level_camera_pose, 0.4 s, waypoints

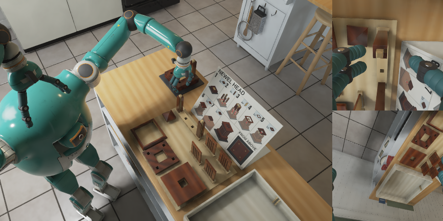R -358 628 490, 23 96 -13, 50 0 87, 126, tips 0 -75 146, 12 74 147, -12 74 147. L 73 990 889, 0 100 1, 86 0 51, 53, tips 0 36 145, 12 -35 147, -12 -35 146. Base. Camera 1194, 0 80 60, 100 0 0
R411657373523596487550500587126t500500500i500500500m500500500 L518748472500600501586500551053t500500500i500500500m500500500 B500500500

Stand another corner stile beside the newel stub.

L517753468500600500586500551053
